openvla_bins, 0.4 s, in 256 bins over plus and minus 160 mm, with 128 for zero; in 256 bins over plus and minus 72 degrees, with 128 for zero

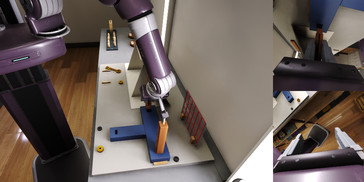R -468 71 350, 42 64 64, -28 76 -59, 94. L 54 32 701, -9 28 96, -99 7 -11, 23. Base. Camera 602, 1 -77 -64

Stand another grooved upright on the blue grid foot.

128 128 128 128 128 128 255 128 128 128 128 128 128 34 128 128 128
